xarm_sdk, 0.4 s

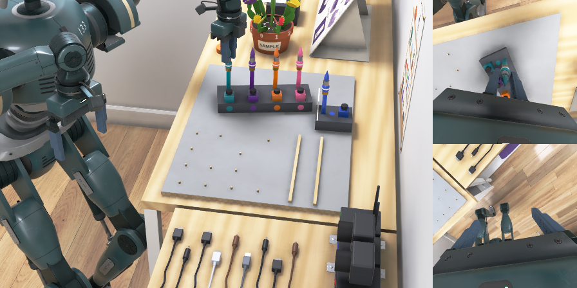R 368 -194 1089, 0 0 -100, 0 -100 0, 110. L 263 465 953, -1 0 -100, -2 100 0, 23. Base. Camera 1330 -985 1967, -49 64 -59, 80 60 -1
right.set_servo_cartesian([368.3, -194.5, 1088.8, 180.0, 0.0, 0.0])
right.set_gripper_position(850)
left.set_servo_cartesian([262.7, 464.5, 953.2, 179.8, -0.6, -178.6])
left.set_gripper_position(179)
base.move(0.0, 0.0, 0.0)

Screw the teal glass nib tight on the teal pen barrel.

right.set_servo_cartesian([368.2, -194.6, 1088.8, 180.0, 0.0, 0.0])
left.set_servo_cartesian([262.7, 464.6, 953.4, 179.9, -0.7, -161.5])
base.move(-0.3, 0.1, 0.0)
